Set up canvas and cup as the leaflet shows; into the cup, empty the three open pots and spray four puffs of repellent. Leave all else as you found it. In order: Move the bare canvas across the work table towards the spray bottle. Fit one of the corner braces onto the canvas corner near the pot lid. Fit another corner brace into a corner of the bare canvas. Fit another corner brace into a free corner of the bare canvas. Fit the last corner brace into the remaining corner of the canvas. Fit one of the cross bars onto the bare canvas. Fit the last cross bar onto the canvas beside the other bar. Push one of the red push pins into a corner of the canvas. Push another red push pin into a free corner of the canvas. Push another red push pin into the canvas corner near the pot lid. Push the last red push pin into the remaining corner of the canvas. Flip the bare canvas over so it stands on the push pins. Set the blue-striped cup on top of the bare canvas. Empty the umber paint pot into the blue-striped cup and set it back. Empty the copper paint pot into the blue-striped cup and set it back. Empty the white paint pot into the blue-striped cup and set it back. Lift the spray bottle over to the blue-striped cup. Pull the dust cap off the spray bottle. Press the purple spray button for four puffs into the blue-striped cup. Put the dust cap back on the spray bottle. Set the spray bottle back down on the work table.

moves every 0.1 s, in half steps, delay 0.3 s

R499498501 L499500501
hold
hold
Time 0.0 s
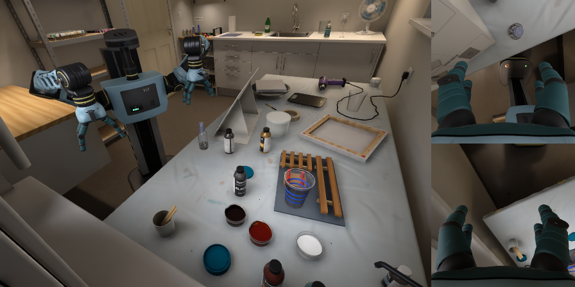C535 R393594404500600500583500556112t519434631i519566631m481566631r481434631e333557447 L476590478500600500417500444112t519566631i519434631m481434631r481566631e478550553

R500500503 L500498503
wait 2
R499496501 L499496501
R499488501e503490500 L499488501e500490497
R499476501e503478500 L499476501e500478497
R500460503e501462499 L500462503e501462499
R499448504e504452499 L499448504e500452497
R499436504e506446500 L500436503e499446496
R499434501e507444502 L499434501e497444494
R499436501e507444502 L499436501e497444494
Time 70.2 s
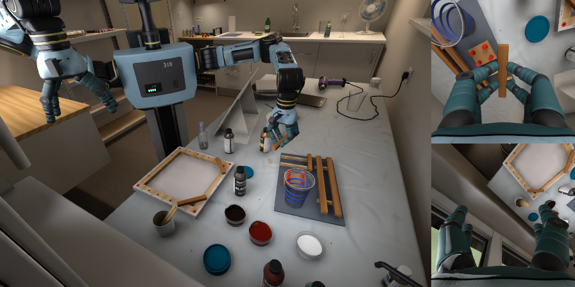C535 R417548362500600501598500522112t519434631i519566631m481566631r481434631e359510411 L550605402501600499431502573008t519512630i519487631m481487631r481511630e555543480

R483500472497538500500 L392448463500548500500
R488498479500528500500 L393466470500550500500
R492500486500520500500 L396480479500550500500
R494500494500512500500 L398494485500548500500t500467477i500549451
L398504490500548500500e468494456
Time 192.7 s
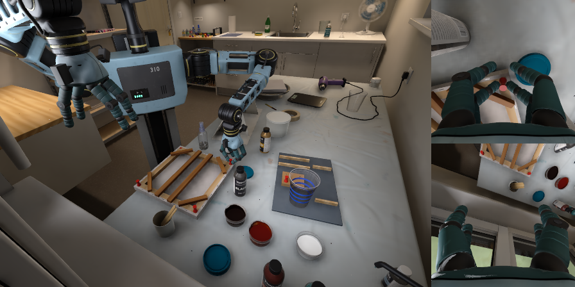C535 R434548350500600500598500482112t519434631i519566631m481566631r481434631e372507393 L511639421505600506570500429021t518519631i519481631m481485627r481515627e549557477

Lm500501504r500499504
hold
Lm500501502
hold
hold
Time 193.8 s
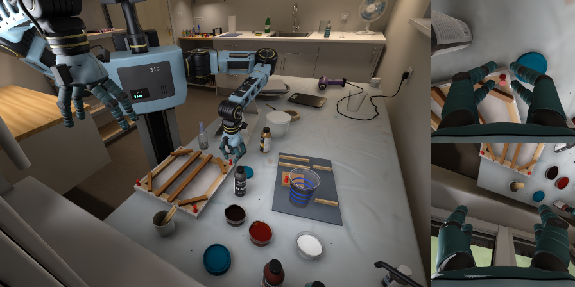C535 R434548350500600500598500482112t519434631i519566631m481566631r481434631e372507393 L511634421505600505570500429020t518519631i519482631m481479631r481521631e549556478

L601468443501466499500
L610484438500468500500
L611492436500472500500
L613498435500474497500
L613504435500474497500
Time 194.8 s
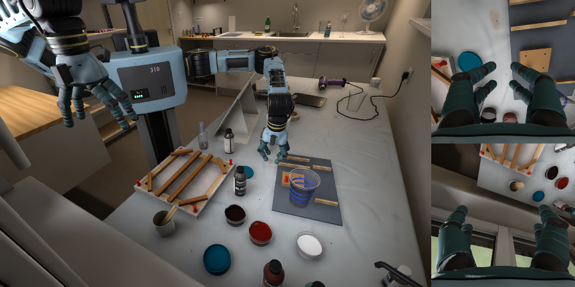C535 R434548350500600499598500482112t519434631i519566631m481566631r481434631e372508393 L548622400502600508591501458022t518519631i519481631m481481631r481519631e549552471

L523518489
hold
L500502500
L497500500499500499500
hold
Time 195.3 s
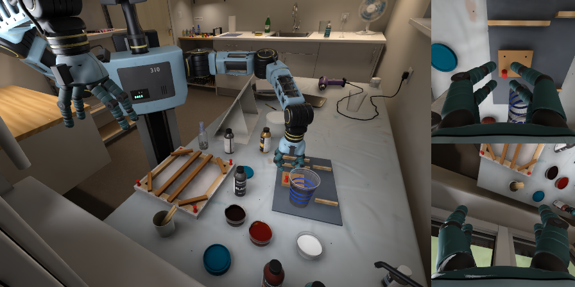C535 R434548350500600500598500482112t519434631i519566631m481566631r481434631e372508393 L559628393502600509594501467022t518519631i519481631m481481631r481519631e546553462

hold
L499522501
L499544501
L499552501
L500542500
L497528500
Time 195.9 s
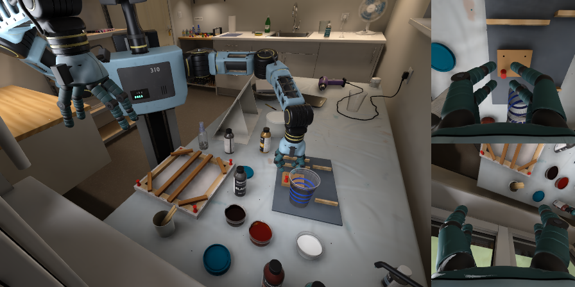C535 R434548350500600500598500482112t519434631i519566631m481566631r481434631e372508393 L559629393503600508594500467022t518519631i519481631m481481631r481519631e546553462

L497516500
L499508501
L499502501
hold
hold
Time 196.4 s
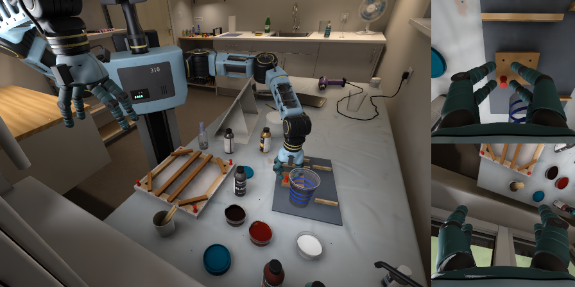C535 R434548350500600500598500482112t519434631i519566631m481566631r481434631e372508393 L559638393503600508594500467022t518519631i519481631m481481631r481519631e545557460

L497500503
L497502503
hold
hold
hold
Lm500508500r500492500
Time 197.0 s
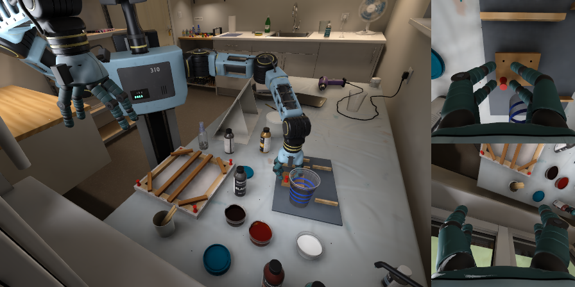C535 R434548350500600500598500482112t519434631i519566631m481566631r481434631e372508393 L559639393503600508594500467022t518519631i519481631m481481631r481519631e545557460

Lm500522491r500478491
Lm500522491r500478491
Lm500521489r500479489
Lm500521489r500479489
hold
hold
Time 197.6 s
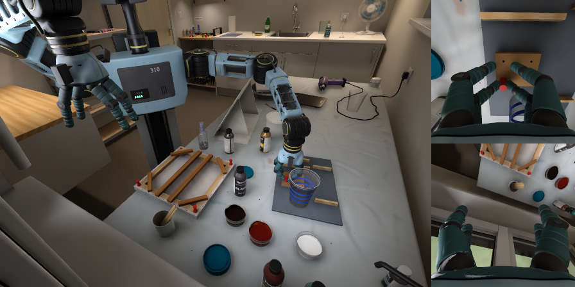C535 R434548350500600500598500482112t519434631i519566631m481566631r481434631e372508393 L559639393503600508594500467022t518519631i519481631m481490629r481511629e545557460

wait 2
L499490501
L497476503
L497444503
L497414503
L496388501
L496374501e503458514
L496368501e500454508
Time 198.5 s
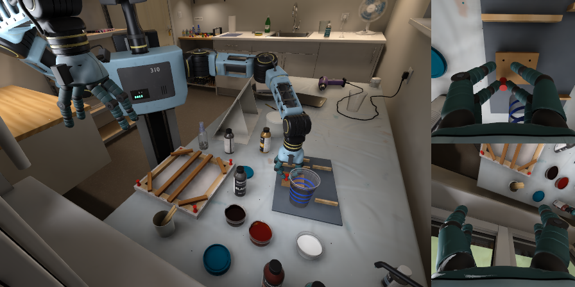C535 R434548350500600500598500482112t519434631i519566631m481566631r481434631e372508393 L559636393503600508594500467022t518519631i519481631m481490629r481511629e546556461

L494368503
L491378503
L489392503
L489416503
L490440501
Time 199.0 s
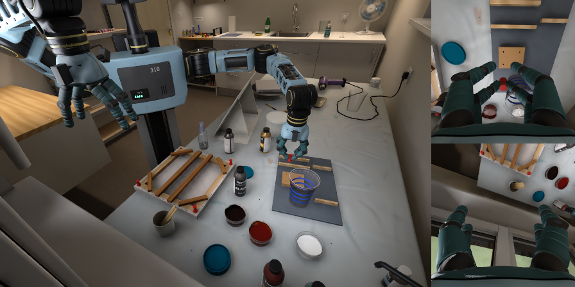C535 R434548350500600500598500482112t519434631i519566631m481566631r481434631e372508393 L559611393503600508594499467022t518519631i519481631m481490629r481511629e547548465

L493466501
L496484501
hold
hold
hold
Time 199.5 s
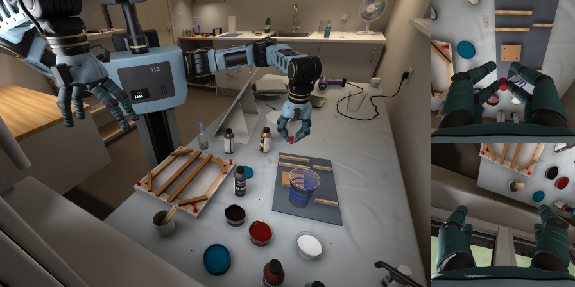C535 R434548350500600500598500482112t519434631i519566631m481566631r481434631e372508393 L557595394503600508594500467022t518519631i519481631m481490629r481511629e546543465

B498500504
B490501516
B480501534
B469501551
B462500563
B458500569
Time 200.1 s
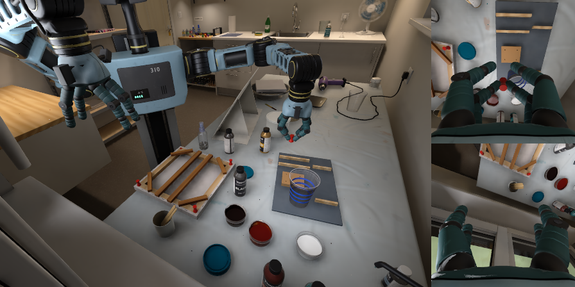C535 R436548350500600500599500484112t519434631i519566631m481566631r481434631e373508394 L558594396503600509595500469022t518519631i519481631m481490629r481511629e546543469

B458500570
B461501566
B467501556
B475500541
B486500523
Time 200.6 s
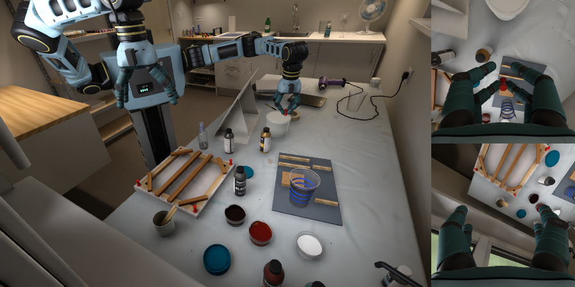C535 R456547376500600499600500506112t519434631i519566631m481566631r481434631e385508403 L566594447501600508599500490022t518519631i519481631m481490629r481511629e539543514

hold
hold
hold
hold
hold
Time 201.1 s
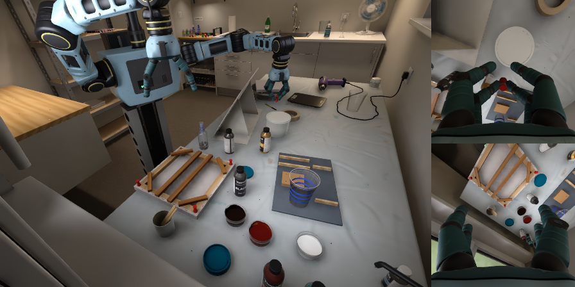C535 R465548391500600499598500518112t519434631i519566631m481566631r481434631e392508410 L565594475500600509600500502022t518519631i519481631m481490629r481511629e530543538

hold
hold
hold
L489496480500498500500
L478492457500496500500
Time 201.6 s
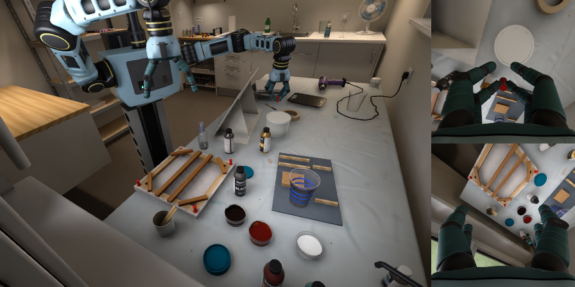C535 R465548391500600499598500518112t519434631i519566631m481566631r481434631e392508410 L565594475500600509600500502022t518519631i519481631m481490629r481511629e530543538

L461488426500492500500
L450484398500490500500
L443484382500488500500
L438482376499488499500e483482394
L425484386499488499500
